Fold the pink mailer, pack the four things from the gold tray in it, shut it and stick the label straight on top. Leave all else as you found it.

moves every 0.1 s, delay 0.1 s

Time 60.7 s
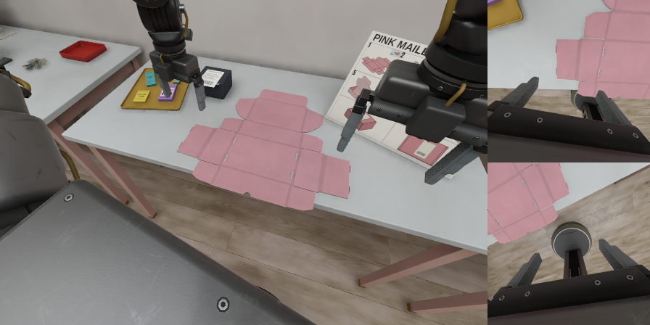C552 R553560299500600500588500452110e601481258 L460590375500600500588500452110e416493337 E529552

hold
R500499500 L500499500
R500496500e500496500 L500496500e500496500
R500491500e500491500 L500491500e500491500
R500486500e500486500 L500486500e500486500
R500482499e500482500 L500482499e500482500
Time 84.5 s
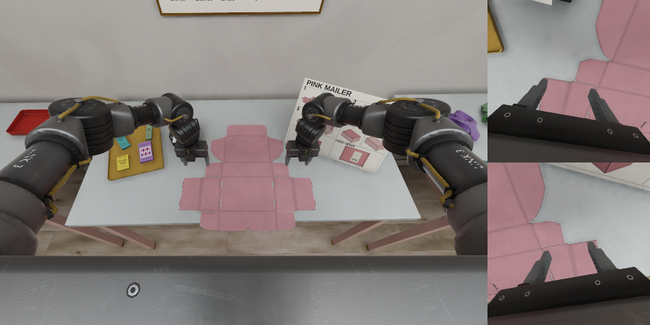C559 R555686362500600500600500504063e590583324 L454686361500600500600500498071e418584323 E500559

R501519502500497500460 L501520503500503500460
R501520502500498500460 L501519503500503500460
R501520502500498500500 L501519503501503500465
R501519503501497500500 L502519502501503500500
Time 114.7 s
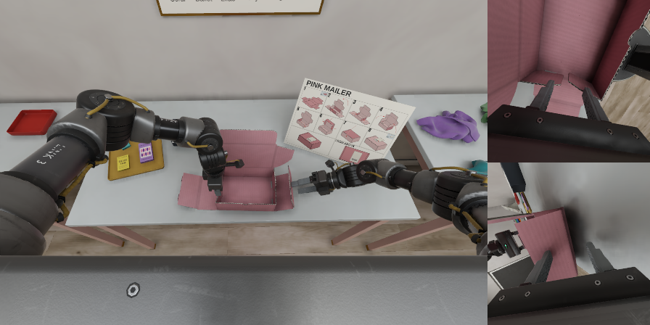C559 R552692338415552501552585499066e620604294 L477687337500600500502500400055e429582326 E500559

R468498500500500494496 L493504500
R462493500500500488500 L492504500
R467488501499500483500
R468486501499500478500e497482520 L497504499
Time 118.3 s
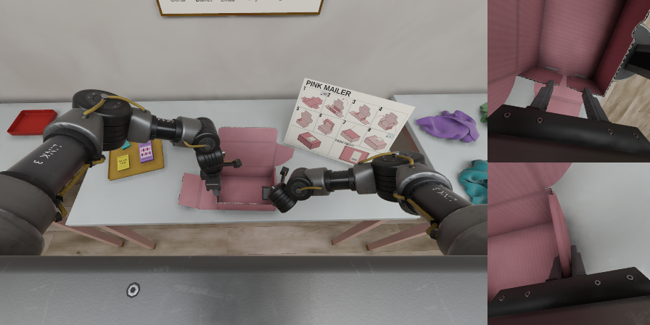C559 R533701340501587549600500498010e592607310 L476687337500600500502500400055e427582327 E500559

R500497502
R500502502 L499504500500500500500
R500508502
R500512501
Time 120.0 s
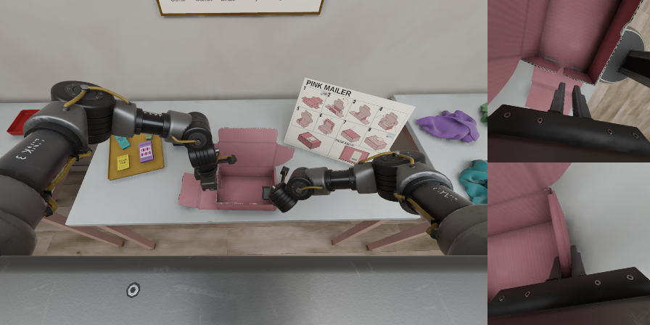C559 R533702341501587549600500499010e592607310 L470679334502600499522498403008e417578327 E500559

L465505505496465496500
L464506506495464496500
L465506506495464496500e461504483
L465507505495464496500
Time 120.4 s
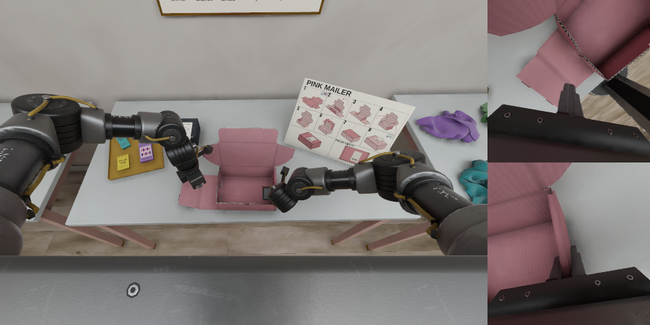C559 R533702340501587548600500499010e592607310 L458680335508600496559492420000e405580322 E500559

L466506506496465496500
L465506505496465497500
L464506506496464496500
L466507505496464496500
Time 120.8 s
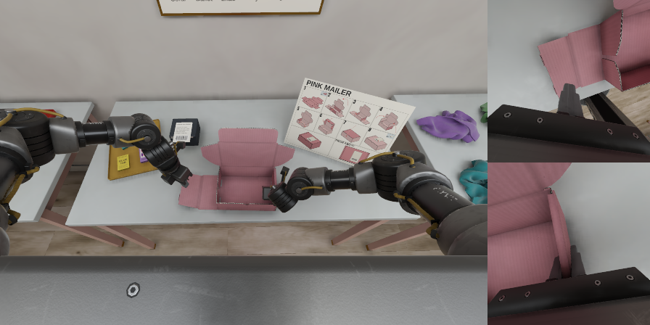C559 R533702340501587548600500499010e592607310 L443683336516599497591484461000e388582312 E500559

L468511506496465496500
L477521507497474497500e488510485
L485532509498483498500
L495542511
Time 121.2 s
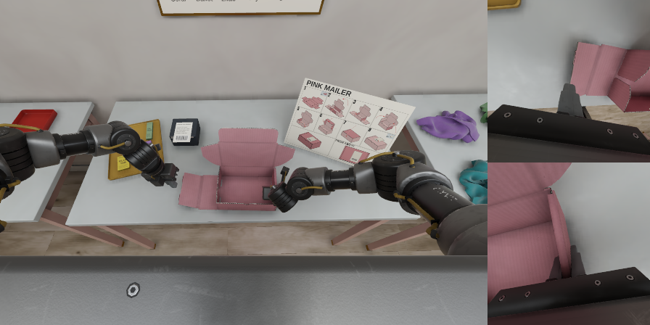C559 R533702340501587548600500499010e592607310 L434688338521598499598479495000e382585306 E500559

L502545509500497499500
L511533505500500494500
L517516500500500486500
L524500499500500478500
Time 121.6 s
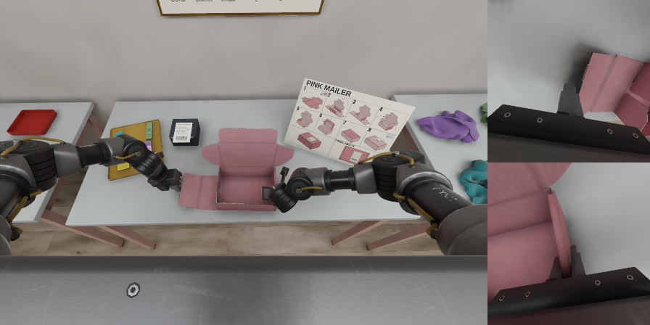C559 R533702340501587548600500499010e592607309 L436702340529596500596471499000e387595304 E500559

L528492499500500473514
L533486500499501473500
L530483502499500477540
L529482502500500478538e497505494
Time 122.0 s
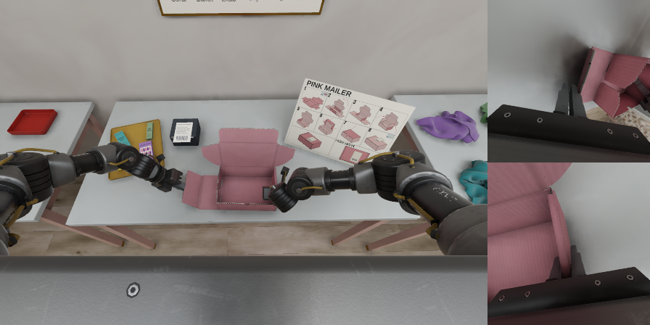C559 R533702340501588548600500499010e593607310 L445698339555584499584445499012e385597300 E500559

L530484502500500476540
L527490502499500474533
L526495502499500473500
L519500502500500481500
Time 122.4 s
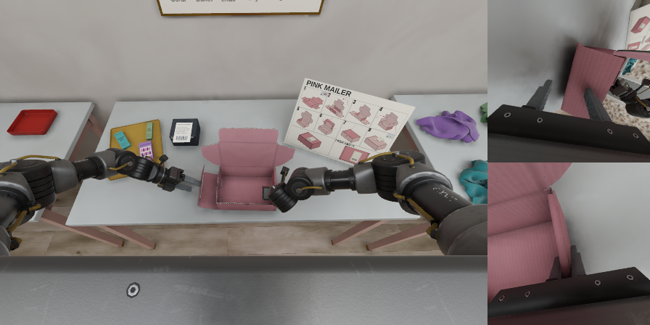C559 R533702340501588548600500499010e592607310 L455693339578563499563422499066e385600298 E500559

L509501502
hold
hold
L501502502499500500500
hold
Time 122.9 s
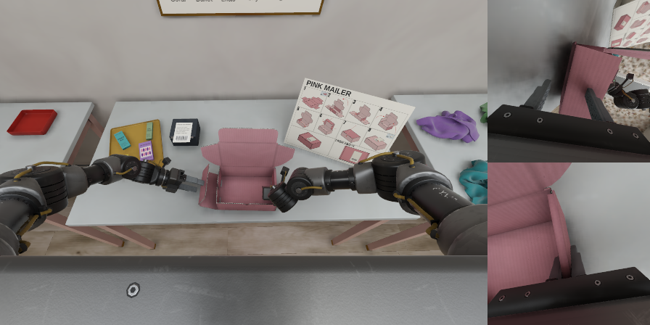C559 R533702340501588548600500499010e592607310 L458692339585553500553415499066e389605297 E500559

hold
hold
L514500502500500505497
L526497502500500510496
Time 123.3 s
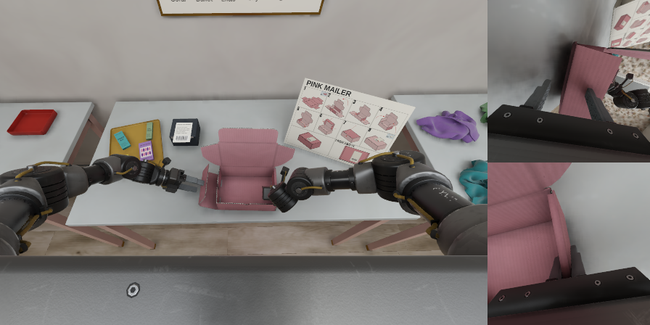C559 R533702340501588548600500499010e592607310 L458692339585553499553415499066e389605297 E500559

L531492502500500513500
L528489502500500515500
L529489502500500519500
L534490501500500522500e516486524
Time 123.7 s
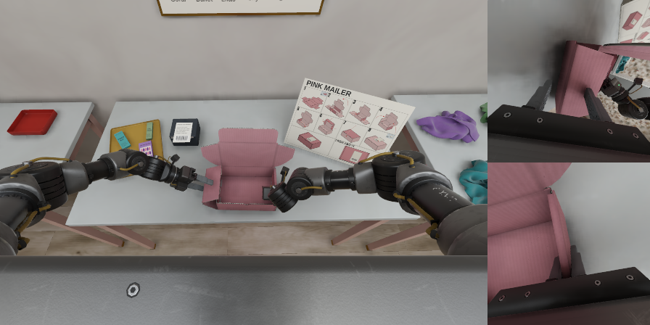C559 R533702340501588548600500499010e592607310 L467690339577564499564423499062e389603299 E500559

L535495501500500518500
L532501501501500513490
L520506502506497514500
L510506503513494519500
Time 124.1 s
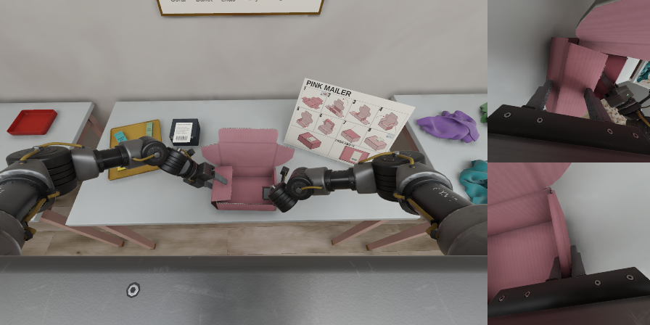C559 R532702340501588548600500499010e592607309 L480687339559581501581441499058e397600307 E500559

L503505504517491522500
L502507504518491523500
L502510504518493523500e528508508
L502513504519495524500e535511507
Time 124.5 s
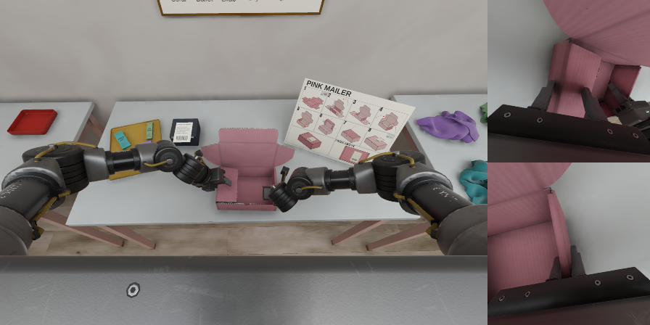C559 R533702340501588548600500499010e592607310 L482689340532591524594467498052e404602309 E500559

L501515504520496524500e540515505
L499516503519497522500e540517500
L490515503513498515500e522510499
L481514503506499508490e502501499
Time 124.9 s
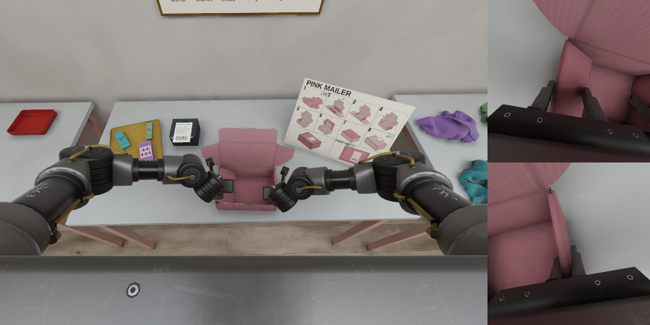C559 R533702340501588548600500499010e592607310 L482692341507589546600493498053e414606310 E500559

L482513503501499502490
L489513503500500500460
L497511503499500500466
L496511503
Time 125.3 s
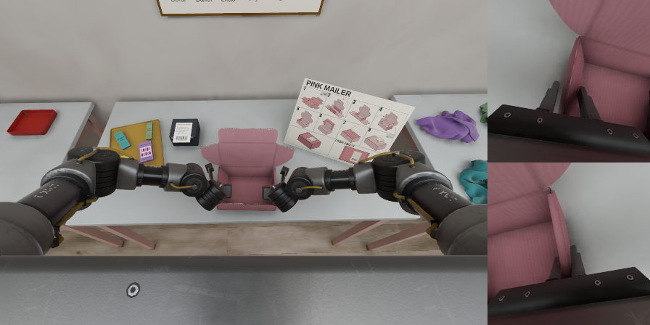C559 R533702340500588548600500499010e592607310 L478697341502586550600499499030e415606310 E500559

L496509503
L499508502
L499507502
L500505502
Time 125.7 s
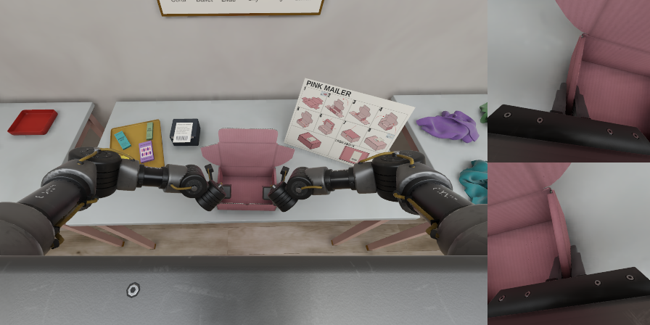C559 R533702341500588548600500499010e592607310 L477698341501586550600500499011e415607310 E500559

L500509502
L500514502
L500519502
L500520502
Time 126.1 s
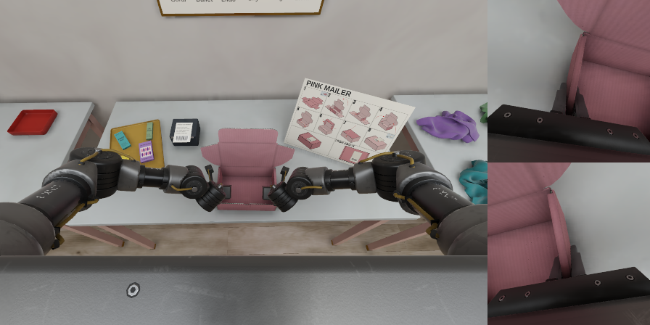C559 R533702341500588548600500499010e592607310 L477700341501586551600500499010e416607310 E500559

L500517502
hold
hold
hold
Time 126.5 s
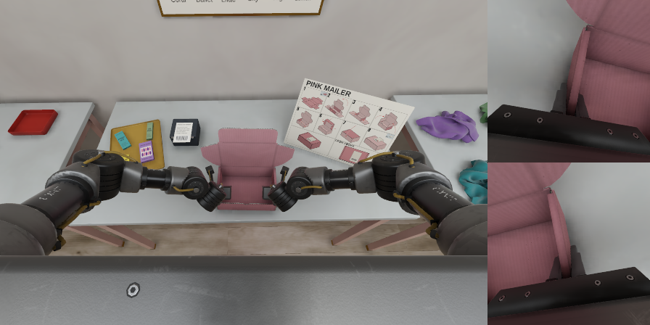C559 R533702341500588548600500499010e592607310 L476702341500587549600500499010e417608310 E500559

hold
hold
hold
hold
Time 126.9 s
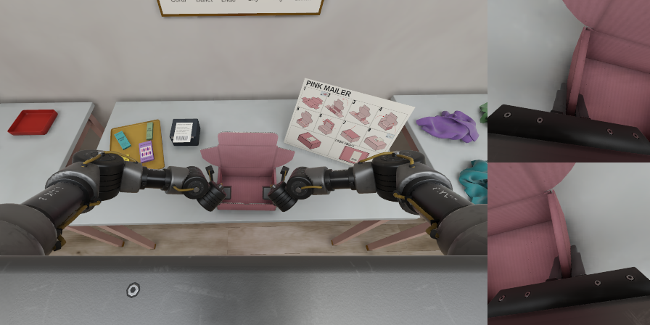C559 R533702341500588548600500499010e592607310 L476702341500587549600500499010e417608310 E500559

R501511502
R500505502503500500500 L500505503e503498503
R500498504 L500500505
R500497512 L500498513
R500497521e494492508 L500498522
R500498525 L500500526502500500500
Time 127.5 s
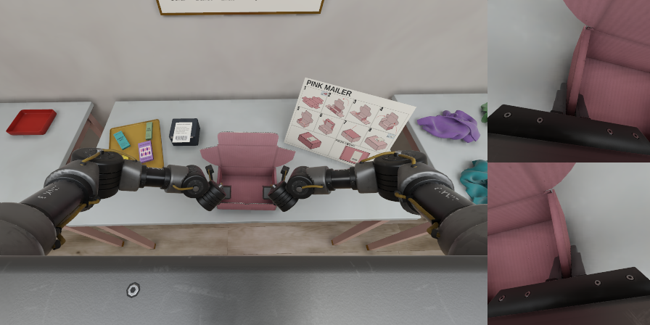C559 R533701340500588548600500499010e592607308 L476701341501588548600500499010e416607309 E500559

R500499525 L500500525
R500500517 L500501517
hold
hold
